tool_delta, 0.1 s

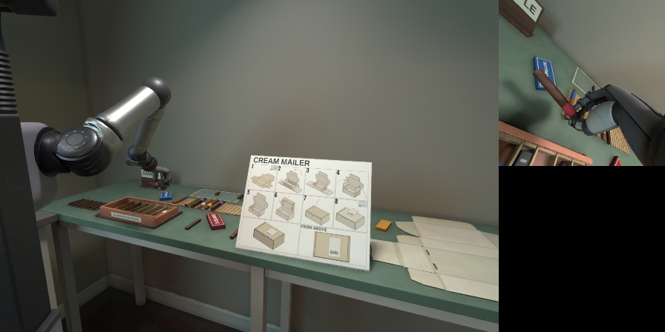R -376 317 1086, 4 100 9, 59 -9 80, 11, tips 13 27 104, 20 51 105, 5 50 105, -8 36 48. Base. Camera 411, 0 20 98, 100 -1 0

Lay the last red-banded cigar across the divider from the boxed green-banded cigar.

R512487499499501476489t501509498i499497499m500496498r500500500 B500500500
